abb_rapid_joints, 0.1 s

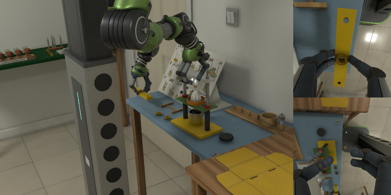R joints -35 -48 135 -22 -53 -144, 222 -159 282, 0 1 -100, -99 -13 0, 34, tips 0 -26 129, 12 25 130, -12 25 130. L joints 34 -5 72 -21 -100 -32, 260 391 67, 1 0 -100, -100 0 -1, 25, tips 0 21 143, 12 -21 146, -12 -22 146. Torso joints 837. Base. Camera -492 -1212 732, 41 84 -37, 89 -46 -7
T_ROB_R: MoveAbsJ [-35.2,-47.8,135.1,-21.6,-52.6,-144.5], vmax, fine, tool0;
T_ROB_R: g_MoveTo 33.7;
T_ROB_R: Set_thumb [0.0,-26.1,129.5];
T_ROB_R: Set_index [11.5,24.8,130.5];
T_ROB_R: Set_middle [-11.5,24.6,130.4];
T_ROB_L: MoveAbsJ [34.4,-5.4,71.9,-21.2,-100.2,-31.6], vmax, fine, tool0;
T_ROB_L: g_MoveTo 25.3;
T_ROB_L: Set_thumb [0.0,20.9,143.5];
T_ROB_L: Set_index [11.5,-21.5,146.0];
T_ROB_L: Set_middle [-11.5,-21.6,145.7];
Set_torso [836.6];
Set_base [0.0,0.0,0.0];

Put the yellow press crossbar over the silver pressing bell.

T_ROB_R: MoveAbsJ [-35.1,-47.9,135.1,-21.6,-52.5,-144.5], vmax, fine, tool0;
T_ROB_R: g_MoveTo 34.0;
T_ROB_R: Set_thumb [0.0,-25.8,128.9];
T_ROB_R: Set_index [11.5,24.7,130.3];
T_ROB_R: Set_middle [-11.5,24.9,130.3];
T_ROB_L: MoveAbsJ [32.7,-7.0,75.3,-22.3,-101.4,-33.7], vmax, fine, tool0;
T_ROB_L: g_MoveTo 10.7;
T_ROB_L: Set_thumb [0.0,-9.2,128.5];
T_ROB_L: Set_index [11.5,6.6,133.9];
T_ROB_L: Set_middle [-11.5,5.5,134.6];
